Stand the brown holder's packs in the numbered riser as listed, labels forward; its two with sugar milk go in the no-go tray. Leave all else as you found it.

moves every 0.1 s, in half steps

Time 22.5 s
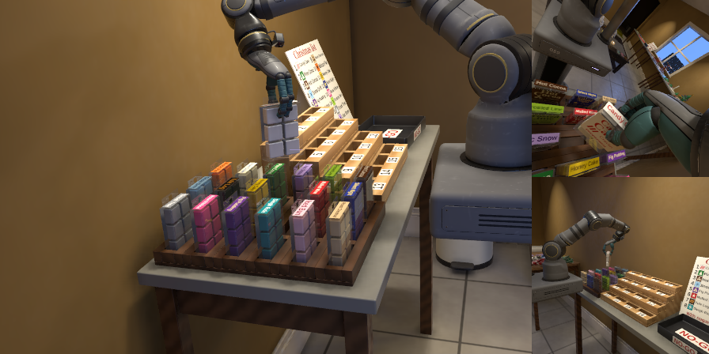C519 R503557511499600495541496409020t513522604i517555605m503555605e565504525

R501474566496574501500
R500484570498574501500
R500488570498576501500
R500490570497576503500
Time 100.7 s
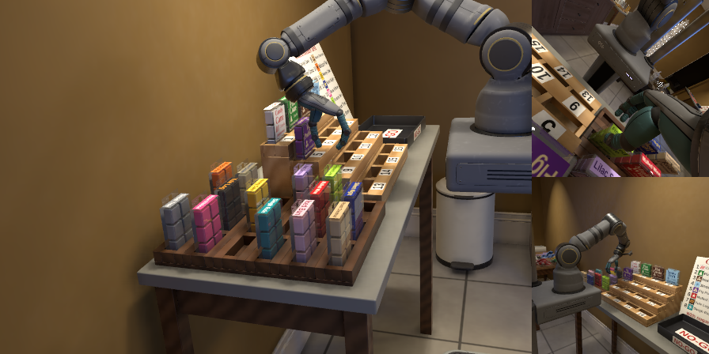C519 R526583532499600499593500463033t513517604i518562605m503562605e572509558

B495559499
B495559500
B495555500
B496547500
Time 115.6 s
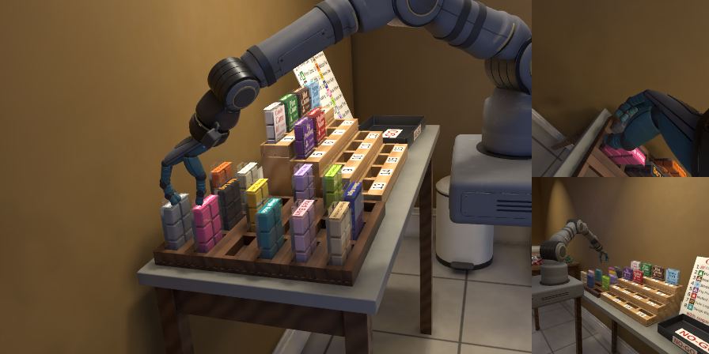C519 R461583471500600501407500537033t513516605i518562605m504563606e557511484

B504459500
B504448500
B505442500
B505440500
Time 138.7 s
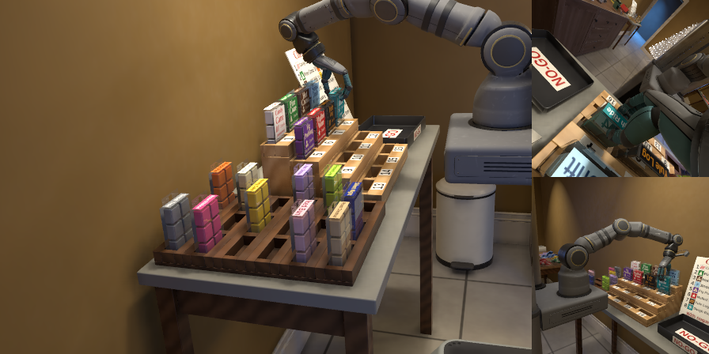C519 R542576625498600505593503463020t513524604i518556605m504557605e571517574

R496520507489500495500m500497500
R499510504
hold
hold
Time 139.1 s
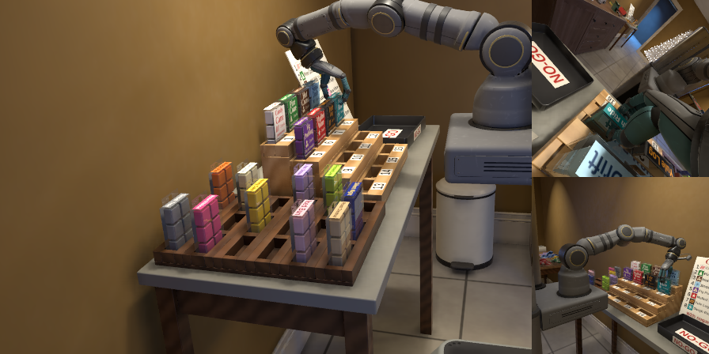C519 R542579625500600500593499463020t514524604i518556605m504557605e571522578

hold
Rt500506499i500495499m500498499
R499498502t499500500i500499500m500499500
Rt500499500i500501500m500501500
R500498500t500499500i500502500m500502500
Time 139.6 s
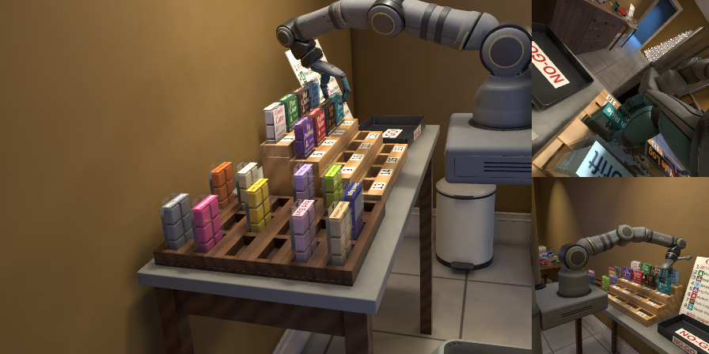C519 R541579625500600500593500463023t513522605i518557605m504557606e571522578

R500496500t500498500i500503500m500503500
R500492500t500498500i500503500m500503500
R500474500t500496500i500504500m500504500
R500456500501498498500t500496500i500502500
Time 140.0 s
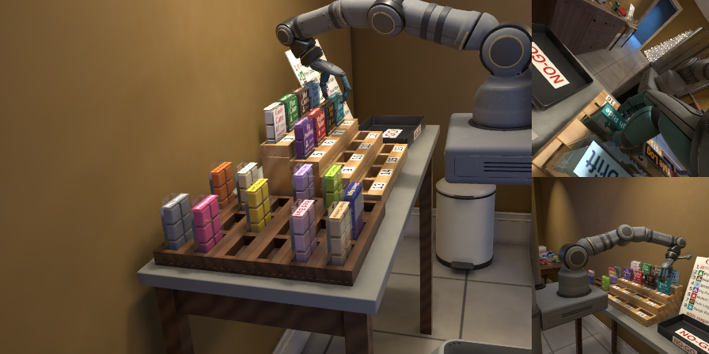C519 R541577625500600500593500463028t513520605i518561605m504561606e571522578

R500438500501492498500
R501436496500482500500e518462501
R496446476500468500500e520438480
R491462454500456500500t500499500
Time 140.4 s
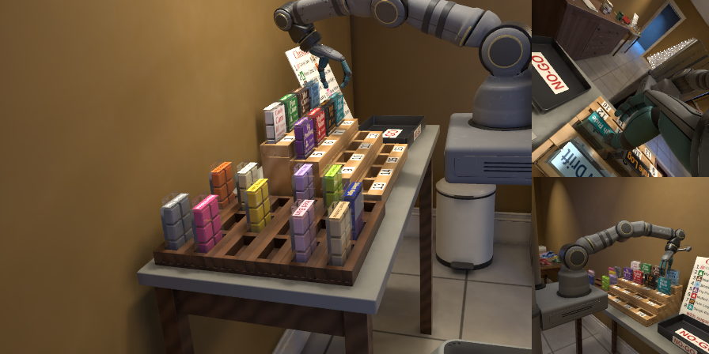C519 R541567624501600500596499473032t513517605i518562605m504563606e573516577

R486476430500446500500i499501500
R483484415500442500500
R483486407500440500500
R482486404500440500500
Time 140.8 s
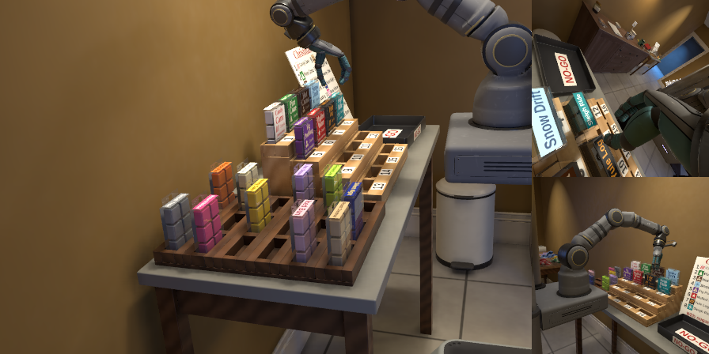C519 R539563610501600501600499508033t513517604i517562605m504563606e577502563

R482486404500440500500
R482488404499442498500
R483488402499442498500
R482490404498442499500
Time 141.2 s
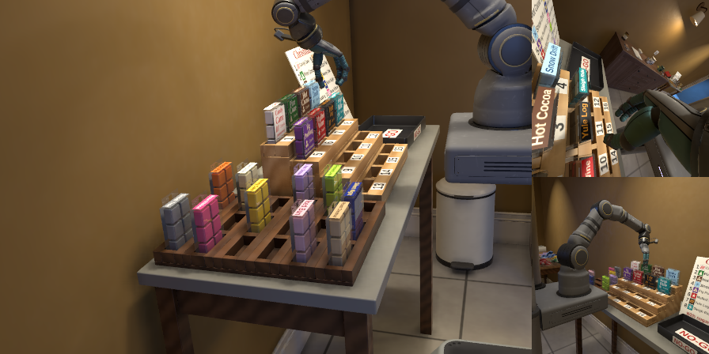C519 R535561592501600501590499544033t513517604i517563605m504563606e583493552

R481490402500442500500
R481490402500442500500
R481492402500444500500
R483494402498444499500
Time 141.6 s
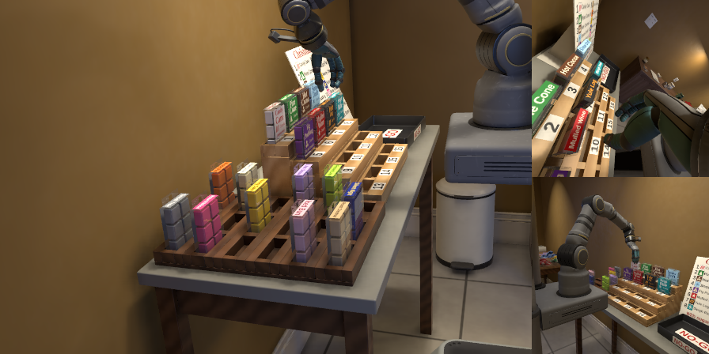C519 R532559574501600501568499573033t513517604i517563605m504563606e590488545

R483496400498446499500
R484496398498446499500
R484500396500448500500
R484502396500448500500
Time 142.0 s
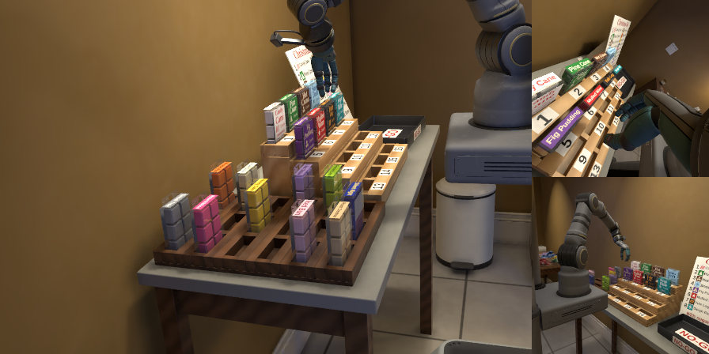C519 R529559555501600501539499592033t513517604i517563605m504563606e594486540

R485504394498450499500
R487506393498452499500
R488510391498454499500
R490514392500454500500
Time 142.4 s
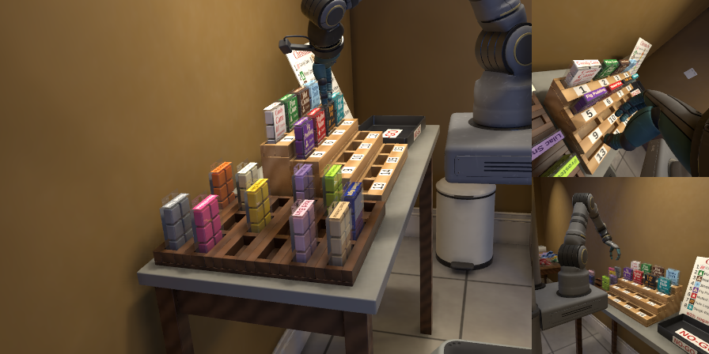C519 R526560536501600501509499600033t513517604i517563605m504563606e595486536

R490516390500456500500
R491518388498460499500
R491522388498462499500
R491526386498464499500
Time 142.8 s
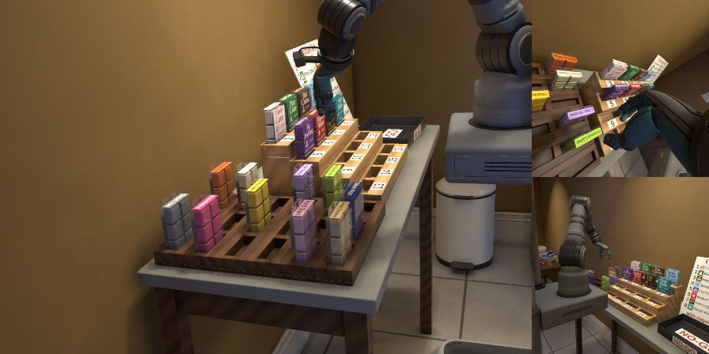C519 R525563515501600501483499599033t513517604i517563605m504563606e593489530

R493528386498466501500
R495530387498466501500
R495532387498466501500
R494534389500464500500
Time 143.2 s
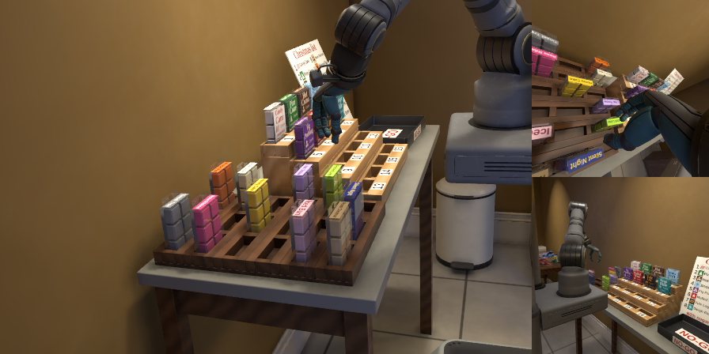C519 R524569494500600501462499593033t513517604i517563605m504563606e589495521

R495536393500460500500
R496538400498454499500
R496540412498446499500
R497540427498440499500e493516486
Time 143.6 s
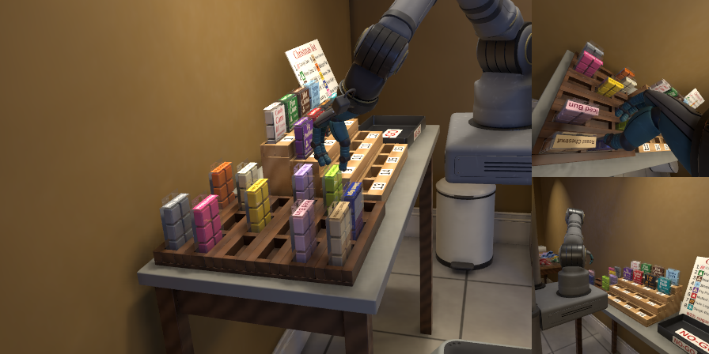C519 R523576475501600501438500578033t513517604i517563605m504563606e587501513

R498538454498434499500
R499536481498432501500
R501528496498440501500
R501522502498454499500
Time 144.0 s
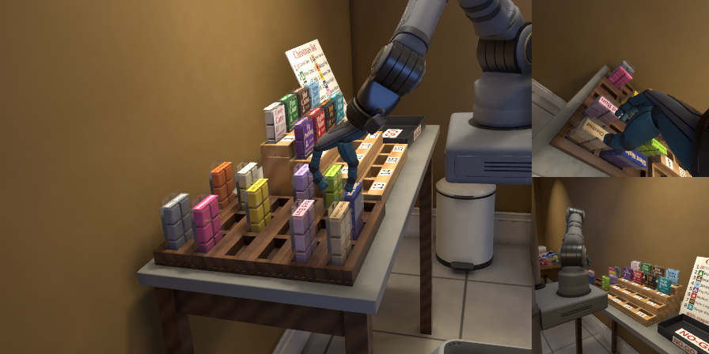C519 R523583468500600501412500547033t513516604i517563605m504563606e587499515

R499512502500474500500
hold
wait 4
R499498504
hold
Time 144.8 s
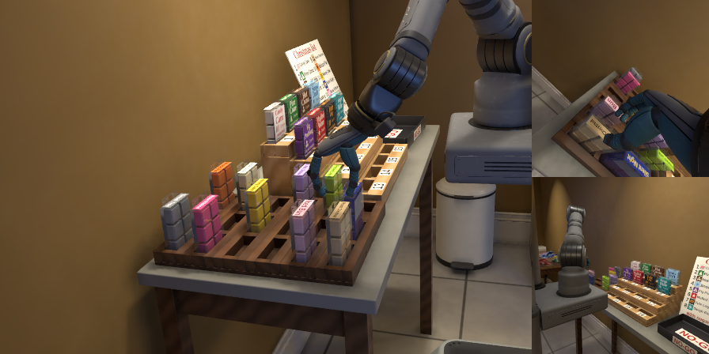C519 R523584469500600501407500537033t513516604i517563605m504563606e588498517

hold
hold
R501516502498500499500
R501532502
R501548502
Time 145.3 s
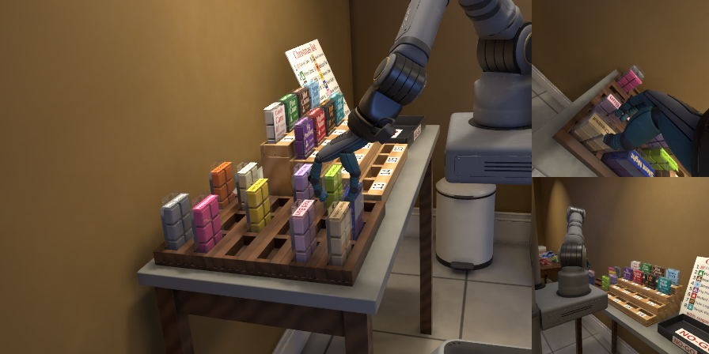C519 R523588469500600500407500537033t513516604i517563605m504563606e587499516

R501552502
R501548502
R499538502
R499524502
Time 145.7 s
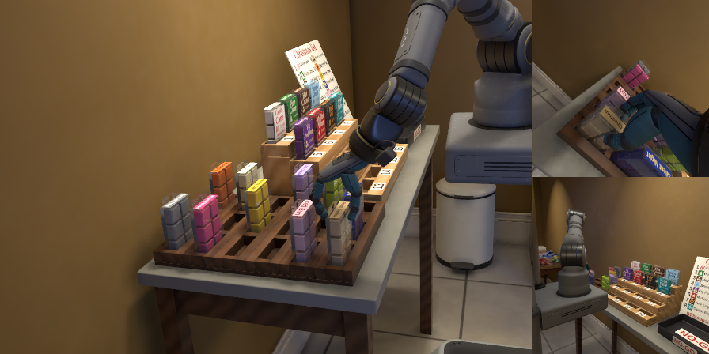C519 R523596469500600500407500537033t513516604i517563605m504563606e585503514

hold
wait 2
Rt500503500i500497500m500497500
Rt500509500i500492500m500491500
Rt500512500i500488500m500488500
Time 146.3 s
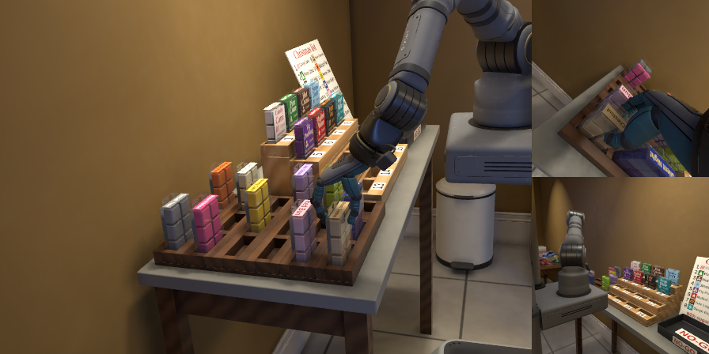C519 R523597469500600500407500537028t513519605i517560605m504560606e585503513

Rt500503500i500498500m500499500
Rt500507498i500497499m500499499
Rt501513496i500495498m500498498
R499494502t501514496i500492498m500496498
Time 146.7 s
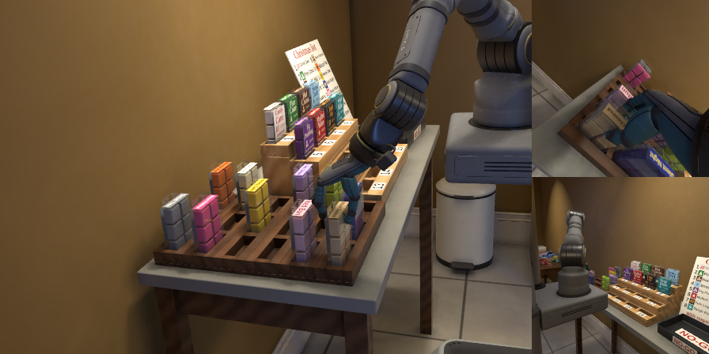C519 R523597469500600500407500537021t513523604i518557605m504557606e585503513

R499476502498498499500i500491497m500494498
R501452502498496499500i500490497
R501426502498484499500
R501408502500472500500t501513496i499491498
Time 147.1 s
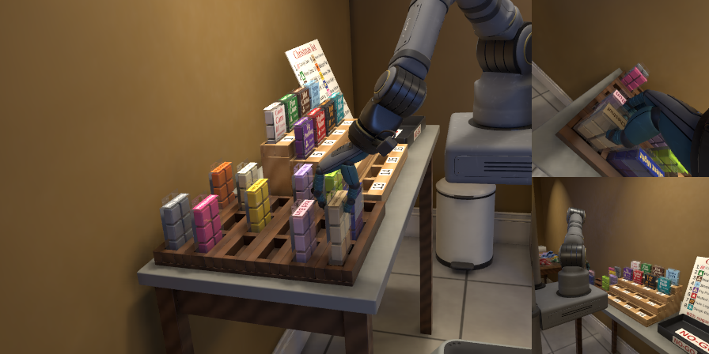C519 R523590469501600499406501534020t513523604i518556605m504557605e587499516

R499396502500460500500
R499392502498454499500
R499390504499450498500
R498390506497450497500
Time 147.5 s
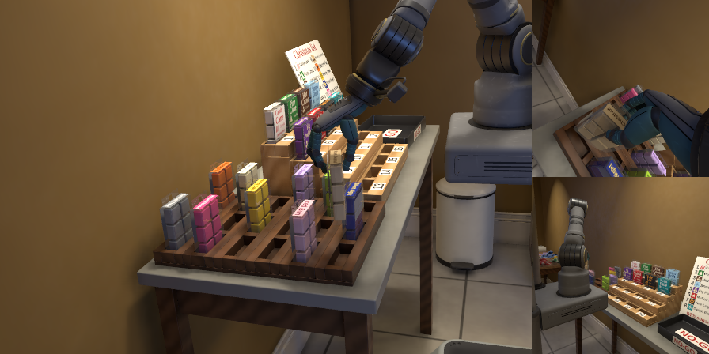C519 R523571469501600499400501507020t513523604i517556605m504556605e593490526

R496390507499450498500
R492390508499452498500
R486390515499452498500
R477394525499454496500
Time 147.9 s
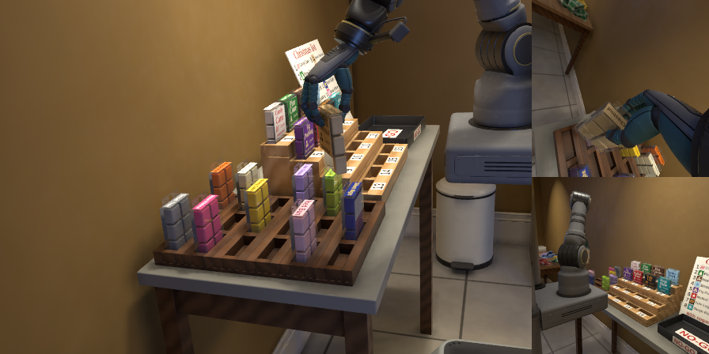C519 R522552470503600499403503477020t513523604i517556605m504556605e598485535

R463402540499460498500
R451414553499468498500
R443434566499476498500
R443456574501480496500
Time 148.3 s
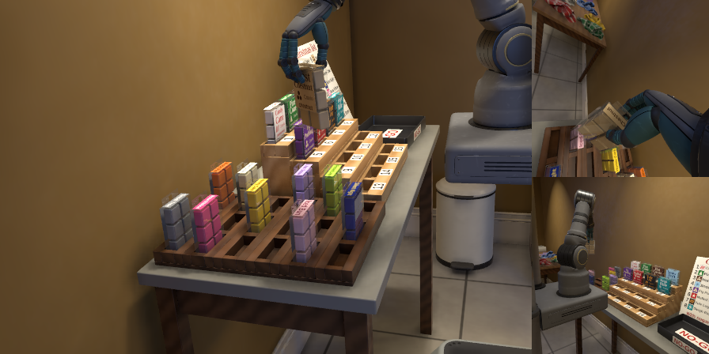C519 R514536478505600499410504457020t513523604i517556605m504556605e596485541

R455478583501472498500e474512543
R472496590501460498500
R492510593501446498500
R505518590501438496500
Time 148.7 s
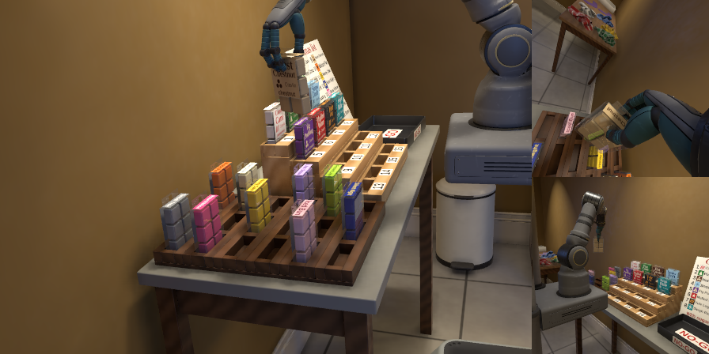C519 R508534493507600501422506438020t513523604i517556605m504556605e592487549

R515524585501434496500
R522528580501432496500
R527530576501430498500
R530532574501430498500
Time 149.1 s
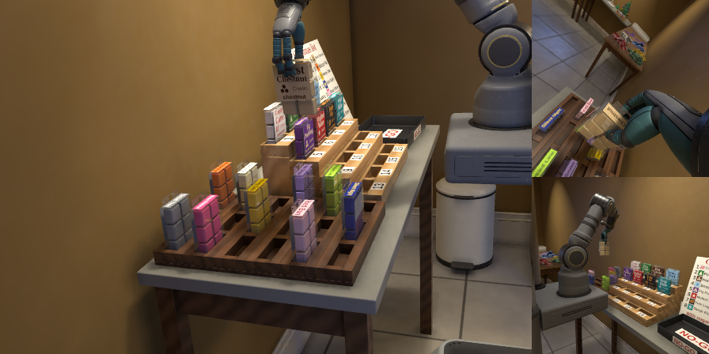C519 R511539508508600504455507411020t513523604i517556605m504556605e590489559

R532534573502430499500
R535534571503430497500
R535534569503430497500
R536536567503430497500
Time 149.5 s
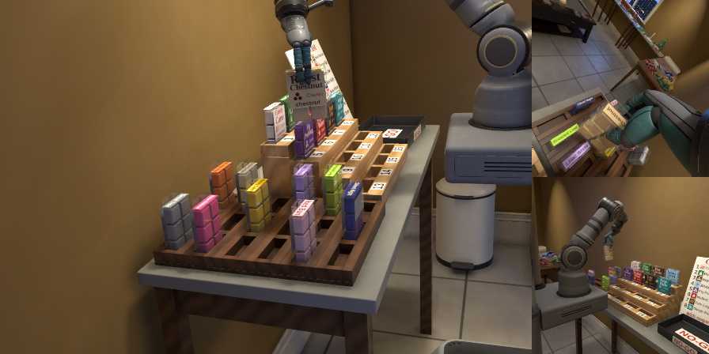C519 R517545521506599508497509400020t513523604i517556605m504556605e587494567

R536538567504430499500
R538538568504430499500
R538538566504430499500
R536540566504430499500
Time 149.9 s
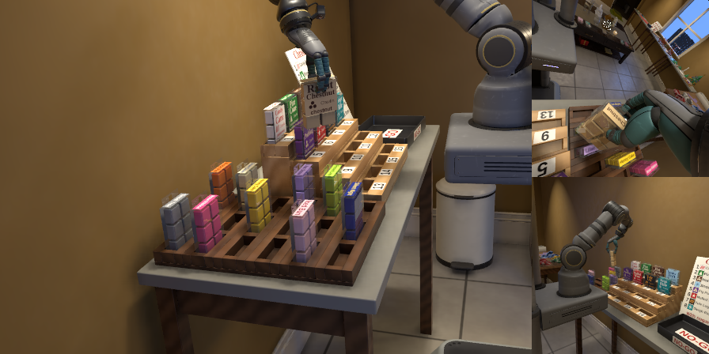C519 R524552533502599512539510409020t513523604i517556605m504556605e585498572

R535544563504430499500
R535546563504432499500
R534550559504432501500e500516523
R529556553504434501500
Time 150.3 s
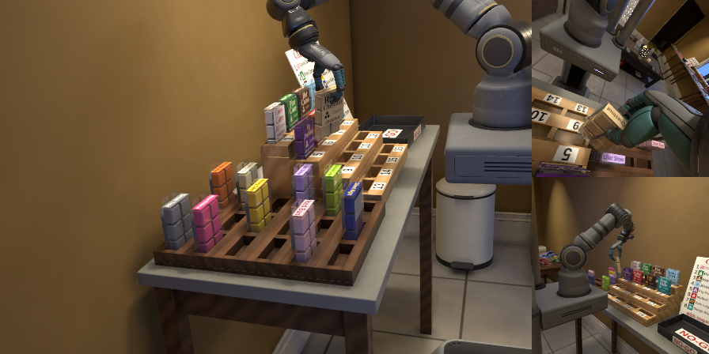C519 R530561544496599514574512434020t513523604i517556605m504556605e584501576

R521566539502442501500
R513572522502454501500
R506566508500468500500
R501554502500480500500
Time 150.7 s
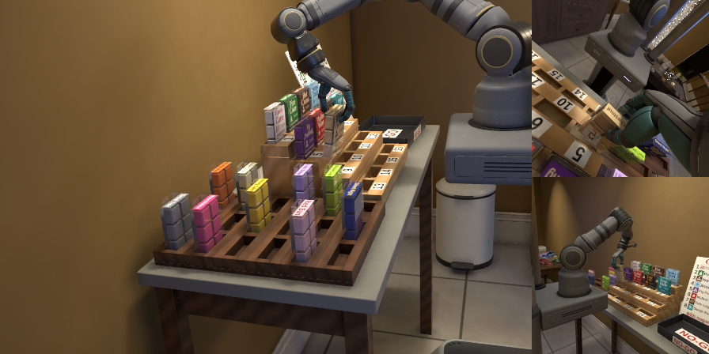C519 R533573550491599513591513460020t513523604i517556605m504556605e582505578

R500532500500490500500
R500514500
hold
hold
hold
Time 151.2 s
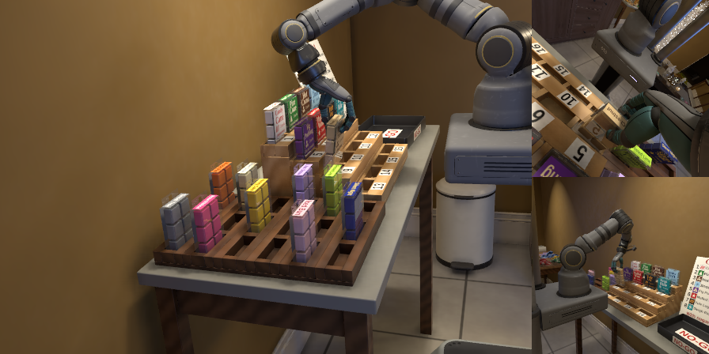C519 R533577549491599512592513464020t513523604i517556605m504556605e581506578

hold
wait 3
R501506502502498499500
R503512505503498495500
R503514505
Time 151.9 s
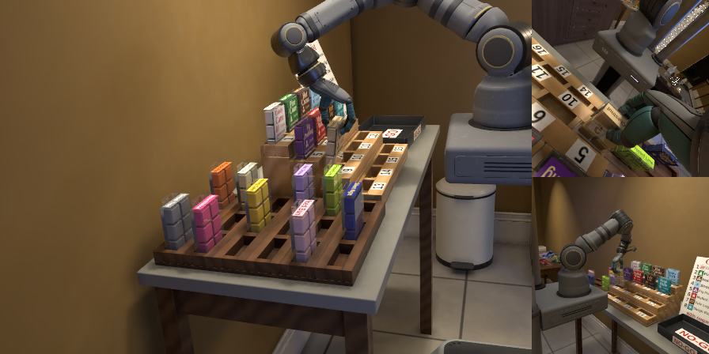C519 R533579550493599513593512465020t513523604i517556605m504556605e580507578

R504510501t500513496i500491497
R505508497
R505506495
R503506495
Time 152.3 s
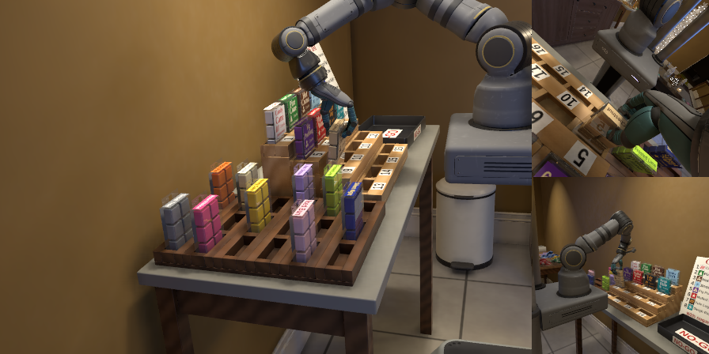C519 R534581549493599514593511465020t512523604i517556605m504556605e580508578

R499506498
R493512504493500496500
R490518514486500490500
R489524520482500489500
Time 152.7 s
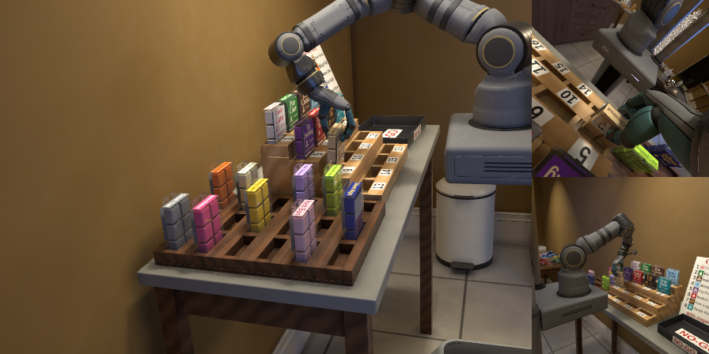C519 R532583550497600509593506465020t512523604i517556605m504556605e578510579

R489526518484500490500
R492522514488500493500
R495518509491500494500
R498510506
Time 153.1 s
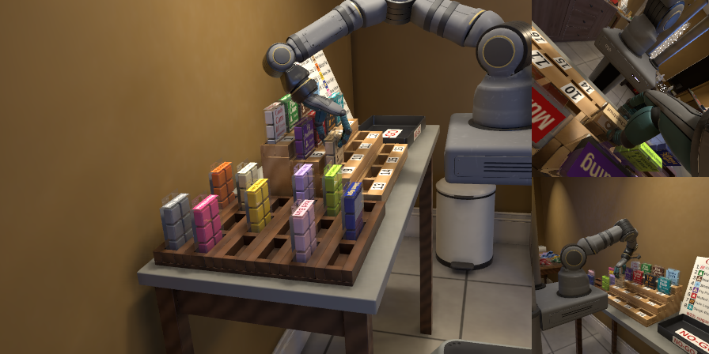C519 R531587552502600501593499464020t512523604i517556605m504556605e576516581

hold
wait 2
Rt501507499i500496499m500498500
R500496500t501500500i500499500m500499500
Rt500499500i500501500m500501500
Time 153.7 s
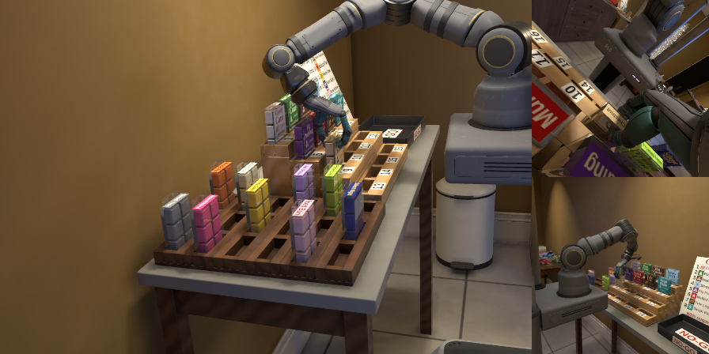C519 R531588552502600501593499464022t513522605i517556605m504557606e575517581

Rt500499500i500502500m500502500
R499496502t500498500i500502500m500503500
R499492502t500498500i500503500m500503500
R499474502t500496500i500504500m500504500
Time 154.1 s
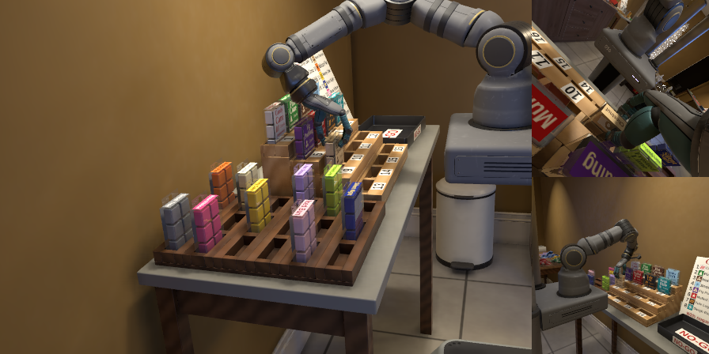C519 R531587552502600501593499464027t513520604i517559605m504560606e575516581

R502454501500502500500t500496500
R502436501500512500500
R500430500500526500500
R493438494498548499500
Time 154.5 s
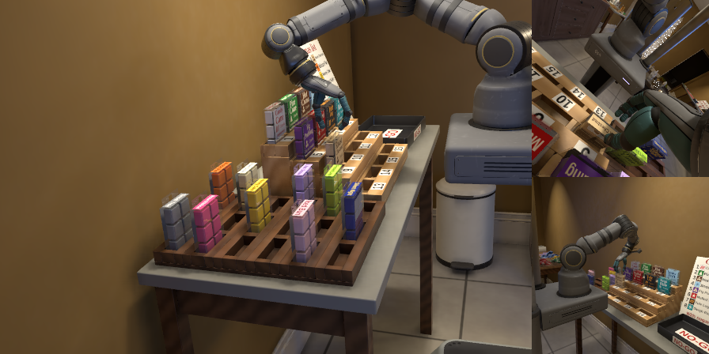C519 R531576552502600501589499455033t512517604i517562605m504562606e578512580

R487452486498568499500
R481468478500582500500
R476476473500586500500
R475480469500588500500
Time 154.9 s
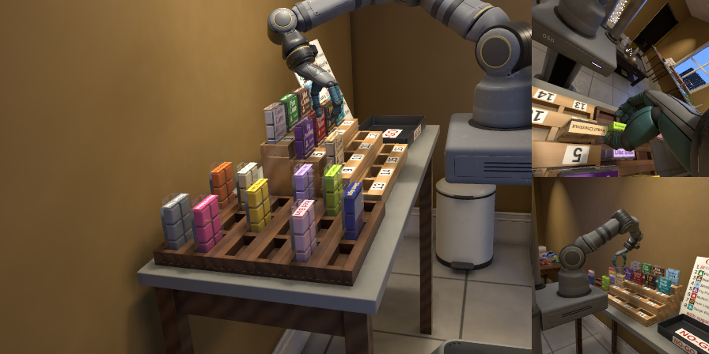C519 R527570548502600500557499418033t512517604i517562605m504562606e583507582

R473482468500588500500
R471484468499588502500
R469488469499588502500
R466490472499588502500
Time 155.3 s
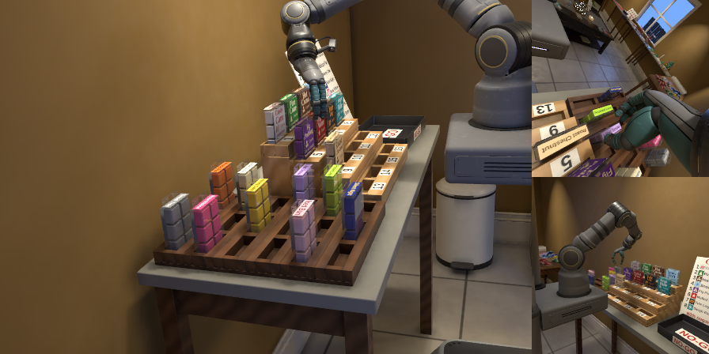C519 R522567542501600500505500400033t513516604i517562605m504562606e590500581

R461494475500588500500
R454498479499588502500
R448504484499586502500
R440508490499582502500
